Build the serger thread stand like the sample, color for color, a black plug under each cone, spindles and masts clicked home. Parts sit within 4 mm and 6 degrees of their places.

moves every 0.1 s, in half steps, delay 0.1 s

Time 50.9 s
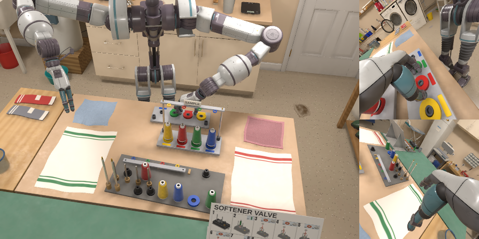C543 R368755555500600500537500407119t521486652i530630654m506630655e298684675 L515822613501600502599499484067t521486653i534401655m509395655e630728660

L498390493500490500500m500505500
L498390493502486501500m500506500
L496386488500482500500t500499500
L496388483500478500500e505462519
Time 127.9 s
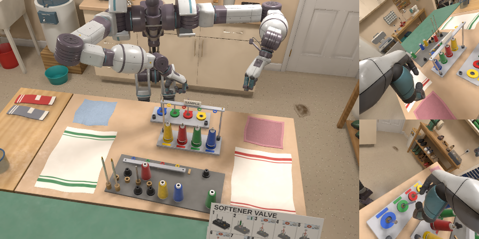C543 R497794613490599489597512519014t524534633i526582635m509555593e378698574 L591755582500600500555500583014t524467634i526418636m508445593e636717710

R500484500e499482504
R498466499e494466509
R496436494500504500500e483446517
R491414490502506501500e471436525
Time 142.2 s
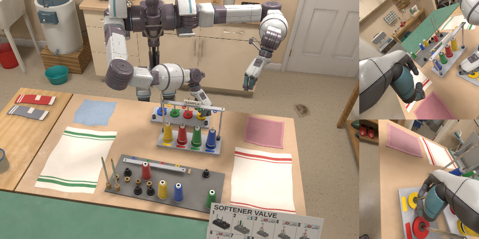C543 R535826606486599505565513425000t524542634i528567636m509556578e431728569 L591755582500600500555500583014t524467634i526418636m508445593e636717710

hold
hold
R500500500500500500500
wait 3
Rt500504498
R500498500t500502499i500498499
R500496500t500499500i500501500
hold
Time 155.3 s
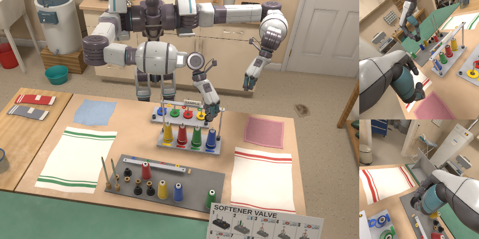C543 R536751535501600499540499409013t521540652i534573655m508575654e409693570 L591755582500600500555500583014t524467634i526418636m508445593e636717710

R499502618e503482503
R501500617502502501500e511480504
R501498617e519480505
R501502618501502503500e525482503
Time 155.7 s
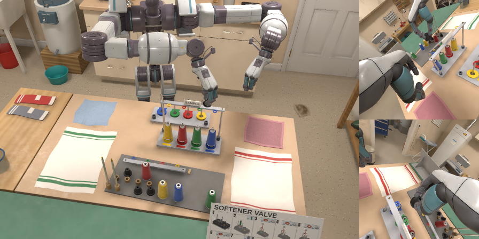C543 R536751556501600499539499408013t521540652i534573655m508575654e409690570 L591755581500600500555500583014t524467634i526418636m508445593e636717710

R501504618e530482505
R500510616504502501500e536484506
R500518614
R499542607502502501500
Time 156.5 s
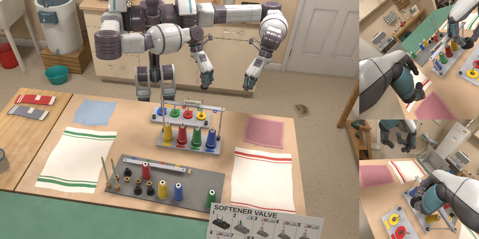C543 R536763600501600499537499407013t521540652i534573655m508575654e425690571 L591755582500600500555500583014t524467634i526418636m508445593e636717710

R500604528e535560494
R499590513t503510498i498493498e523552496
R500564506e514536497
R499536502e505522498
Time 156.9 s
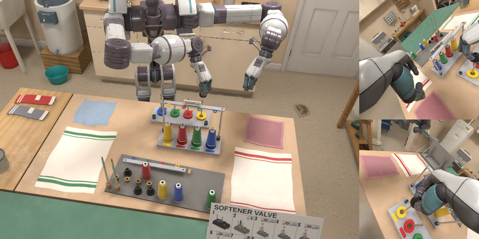C543 R536785607500600499536500407013t521540653i534573655m508574654e433702570 L591755582500600500555500583014t524467634i526418636m508445593e636717710

R500514500e501510498
Rt502508498i499494498m500496499e498502499
Rt502506498i499495498m500497499
hold
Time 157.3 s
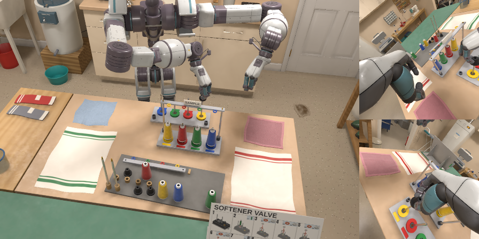C543 R536788607500600500536500407013t521540653i534573655m508574654e433704570 L591755582500600500555500583014t524467634i526418636m508445593e636717710

hold
R497504501501502498500
R497508503499502497500
R497510503
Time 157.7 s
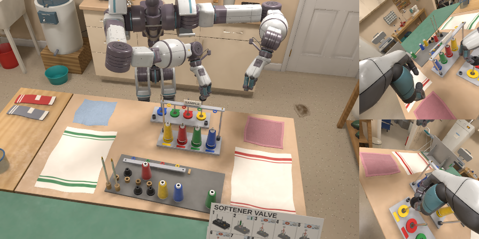C543 R536789607501600500536500407014t522539653i534572655m508574654e433705570 L591755582500600500555500583014t524467634i526418636m508445593e636717710

R499510502
R500512500
R500516500
R500518500
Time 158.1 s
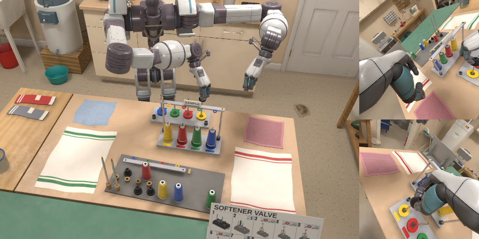C543 R535791607501600499536499407014t522539653i534572655m508574654e434706570 L591755582500600500555500583014t524467634i526418636m508445593e636717710

R500520500e506506500
R500514500
hold
hold
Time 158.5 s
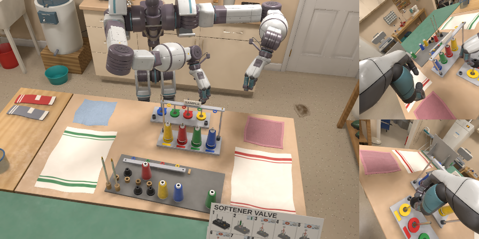C543 R535794607501600499536499407014t522539653i534572654m508574654e434707570 L591755582500600500555500583014t524467634i526418636m508445593e636717710

R500500500
R500504500
R500516500
R500534500
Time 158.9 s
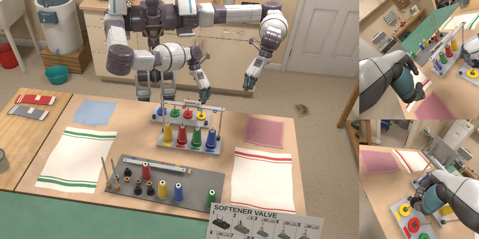C543 R535795607501600499536499407014t522539653i534572654m508574654e435708570 L591755582500600500555500583014t524467634i526418636m508445593e636717710

R500566500e511540500
R500592500e514556501
R501602498t501509498e513572501
R501596498t501510498i499494498e496600500
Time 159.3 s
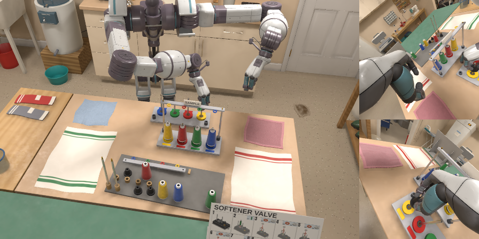C543 R536812607501600499536499407014t522539653i534572654m508573654e437719570 L591755582500600500555500583014t524467634i526418636m508445593e636717710

R500572500e488590502
R500544500
R500518500t501510497
Rt501512497
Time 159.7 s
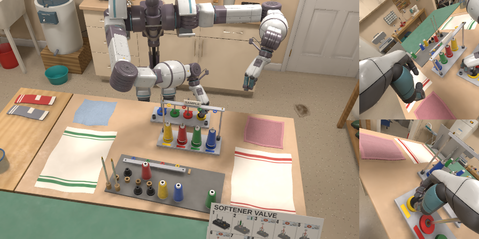C543 R536822607501600499536499407013t522539653i534572654m508574654e436732570 L591755582500600500555500583014t524467634i526418636m508445593e636717710

Ri498494498m501497499
hold
R501500498
hold
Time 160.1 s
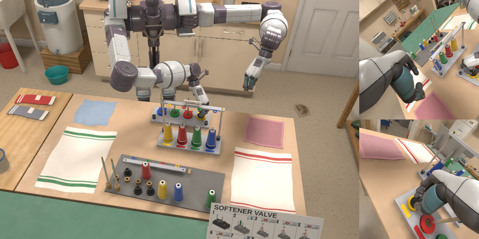C543 R535822607501600499536499407014t521539653i534572654m509574654e436732570 L591755582500600500555500583014t524467634i526418636m508445593e636717710

hold
hold
R500500500
hold
hold
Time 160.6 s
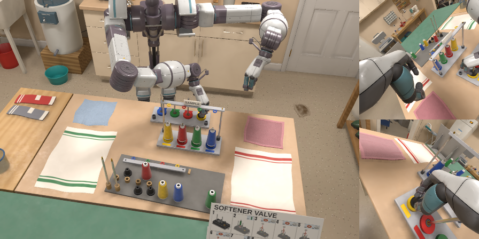C543 R536822607501600499536499407014t521539653i534572654m509574654e436732570 L591755582500600500555500583014t524467634i526418636m508445593e636717710

hold
R500500500
hold
hold
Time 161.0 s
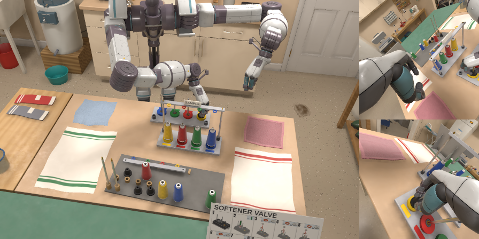C543 R535822607501600499536499407013t521539653i534572654m509575654e436731570 L591755582500600500555500583014t524467634i526418636m508445593e636717710

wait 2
Rt501506499i499497499m500498499
R501504498t500501500i500499500m500499500
Rt500499500i500501500m500501500
hold
R498504499t500499500i500501500m500502500
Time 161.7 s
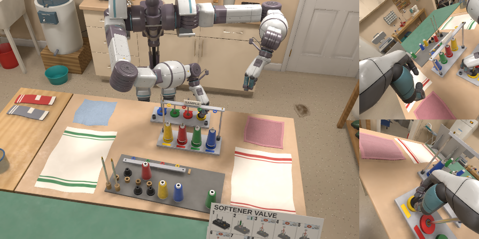C543 R536822607501600499536499407016t520538653i534573655m509575654e436732570 L591755582500600500555500583014t524467634i526418636m508445593e636717710

Ri500502500m500502500
R500502500t500496500i500505500m500505500
Rt501492500i500512500m500508500
Rt501492500m500508500
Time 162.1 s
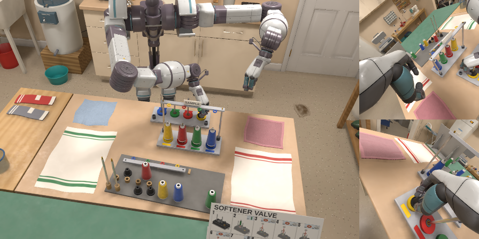C543 R535823607501600499536499407020t520536653i534575654m509578654e436732570 L591755582500600500555500583014t524467634i526418636m508445593e636717710

Rt501496500i500507500m500505500
Rt500501500i500502500
Rt500502500
R500494500t500501500
R500480500
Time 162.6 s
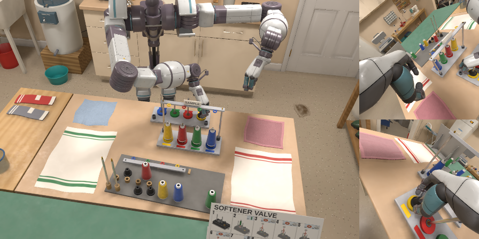C543 R535823607501600499536499407034t521531653i534586655m509585654e436732570 L591755582500600500555500583014t524467634i526418636m508445593e636717710

R500460500
R500442500e495462496
R500424500e493448495
R501406498e491440496
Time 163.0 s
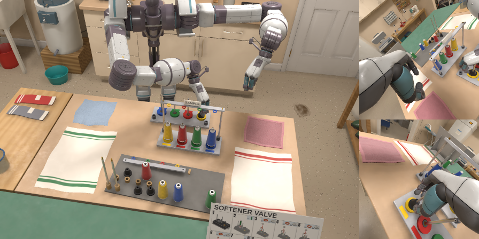C543 R535813607501600499536499407034t521531653i534586655m509585654e435725569 L591755582500600500555500583014t524467634i526418636m508445593e636717710

R500396500e486436497
R498390499e486432497
R493388497500498500500e479430498
R486390492500494500500e466432499
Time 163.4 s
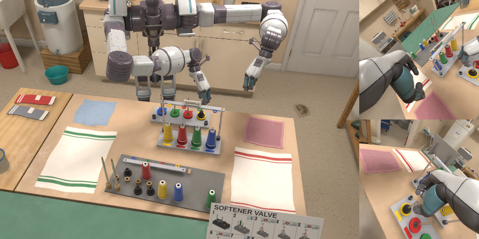C543 R535794607501600499536499407034t521531653i534586655m509585654e432714569 L591755582500600500555500583014t524467634i526418636m508445593e636717710

R476392484500492500500e448432501
R462398476500490500500e426438501
R445410470500486500500e403448501
R427426461500484500500e380460504
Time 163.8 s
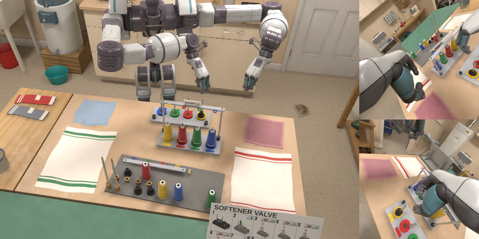C543 R529770604502600499542498409034t521531653i534586655m509585654e416698569 L591755582500600500555500583014t524467634i526418636m508445593e636717710

R414446451501484503500e363476509
R407464446502484501500e352492517
R403482447500484500500e349506524
R402494444500484500500e348516533
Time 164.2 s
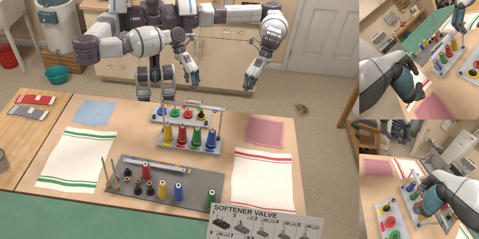C543 R512759594501600499552499415034t521531653i534586655m509585654e387695572 L591755582500600500555500583014t524467634i526418636m508445593e636717710

R402502442500484500500e352522543
R406510439500484500500e358528550
R409514436500484500500e369530556
R411520431500484500500e380530560
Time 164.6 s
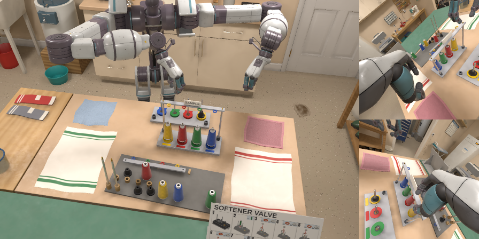C543 R492760582501600499562499422034t521531653i534586655m509585654e357701582 L591755582500600500555500583014t524467634i526418636m508445593e636717710

R414524428500484500500
R420528425500484500500
R425534423500486500500
R428538420500486500500
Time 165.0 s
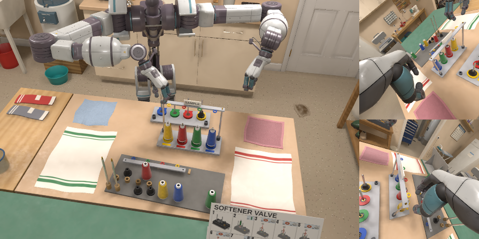C543 R476764569501600500570499428034t521531653i534586655m509585654e341706591 L591755582500600500555500583014t524467634i526418636m508445593e636717710

R433542418500484500500e452524539
R439546416498484499500e464520531
R446550414498484499500
R448554413499484502500
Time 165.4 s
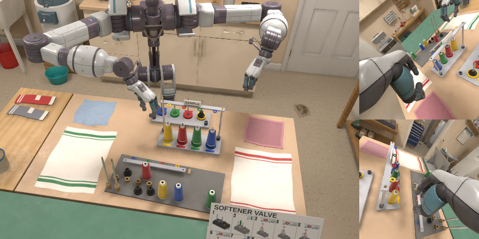C543 R462773552501600500578499437034t521531653i534586655m509585654e330711599 L591755582500600500555500583014t524467634i526418636m508445593e636717710

R452556415499484502500
R455560413498484499500
R456562414498484499500e507526492
R457562412497486501500e514526486
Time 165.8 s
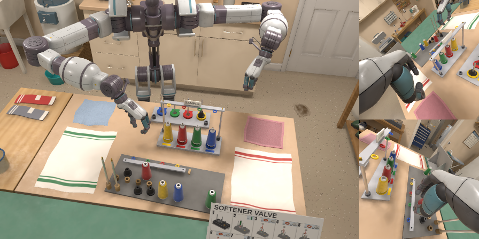C543 R451786532501600500585500448034t521531653i534586655m509585654e329719600 L591755582500600500555500583014t524467634i526418636m508445593e636717710

R459562413497486501500e519530484
R459566417498486499500e524538482
R462568423498490499500
R463574430499492502500
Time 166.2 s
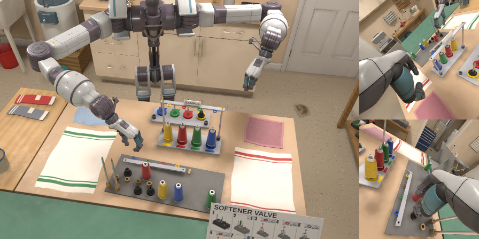C543 R443797517501600500590500456034t521531653i534586655m509585654e333724597 L591755582500600500555500583014t524467634i526418636m508445593e636717710

R473570444
R483552466497498501500
R494532487
R499512497
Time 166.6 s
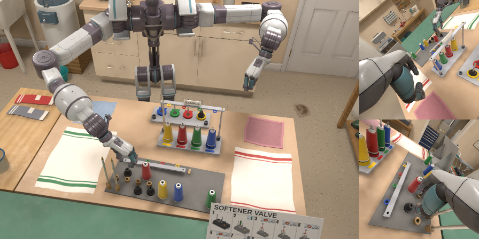C543 R438811505500600501592500460034t521531653i534586655m509585654e338733594 L591755581500600500555500583014t524467634i526418636m508445593e636717710

R500502500
R500500500
hold
R502506501
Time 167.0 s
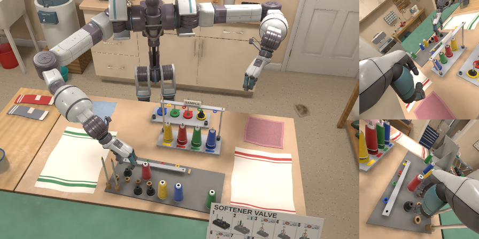C543 R437813505500600500592500460034t521531653i534586655m509585654e338734594 L591755582500600500555500583014t524467634i526418636m508445593e636717710

R504518506
R505538509e503510497
R502560507e508520497
R501564503e510526495
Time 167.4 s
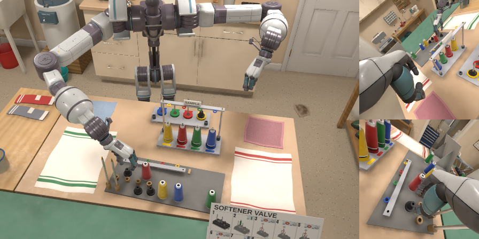C543 R438818505500600500592500460034t521531653i534586655m509585654e339736593 L591755582500600500555500583014t524467634i526418636m508445593e636717710

R500548500
R500530500
R498512499500500500500
hold
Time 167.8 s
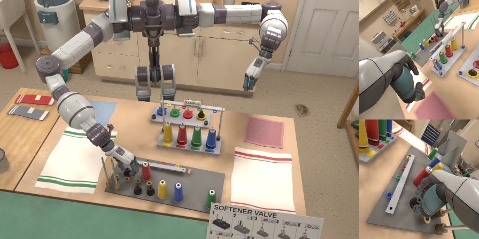C543 R438827505500600500592500460034t521531653i534586655m509585654e340740593 L591755581500600500555500583014t524467634i526418636m508445593e636717710

hold
hold
Rt500503500i500497500m500497500
R500500500t500505500i500495500m500495500
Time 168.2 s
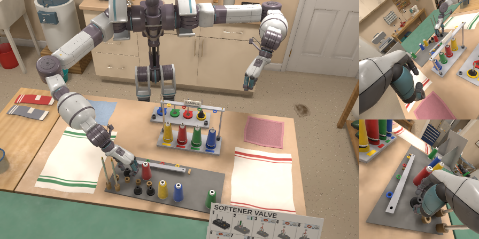C543 R438827506500600500592500460034t521531653i534586655m509585654e340740593 L591755582500600500555500583014t524467634i526418636m508445593e636717710

Rt500505500m500495500
Rt500505500i500495500m500495500
Rt500504500i500495500m500495500
Rt500504500i500495500m500495500
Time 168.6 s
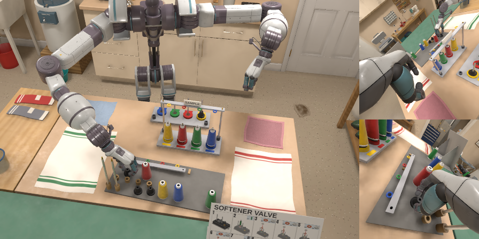C543 R438827506500600500592500460021t522537653i534579655m509578654e340740593 L591755582500600500555500583014t524467634i526418636m508445593e636717710

Rt500504500i500495500m500495500
Rt500502500i500495500m500495500
Ri500499500m500499500
Rt500506498i499499499m500498499
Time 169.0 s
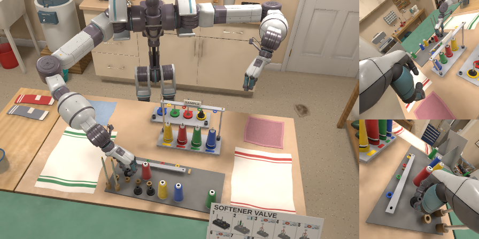C543 R438827506500600500592500460016t522538654i534574655m509574655e340740593 L591755582500600500555500583014t524467634i526418636m508445593e636717710

Rt501511497i499497499m499497498
Rt501513496i499495498m499495497
R500494500t501511497
R502480501t500511497i499493498m500494498
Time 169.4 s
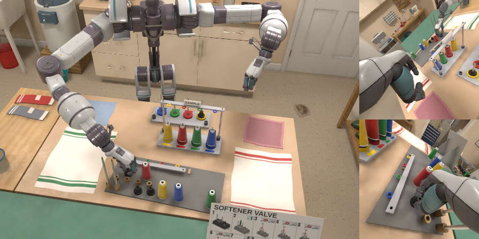C543 R438827506500600500592500460013t522541653i534575655m508574654e340739593 L591755582500600500555500583014t524467634i526418636m508445593e636717710

R507456505
R519432512e492464499
R534414522500498500500e494454498
R550408532500494500500e500454496
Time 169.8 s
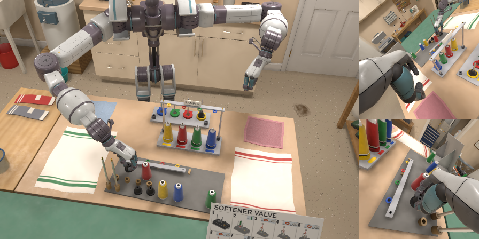C543 R440817507500600500592500460013t521541653i534575655m509574654e339736593 L591755581500600500555500583014t524467634i526418636m508445593e636717710

R557412540500494500500e503458493
R562418544502492501500e509462488
R564422545503492499500e512464485
R569418544501492498500e517462485
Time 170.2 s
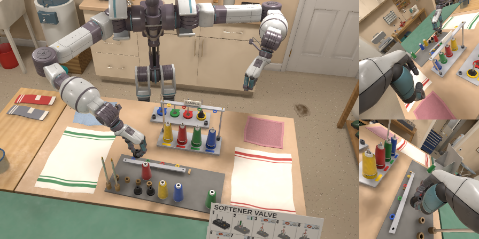C543 R454797517500600499594500465013t521541653i534575655m509574654e340724591 L591755582500600500555500583014t524467634i526418636m508445593e636717710

R567426548502492501500e519466484
R569424549500490500500e524466484
R569428553500490500500e524466484
R569428555501490498500e526464482
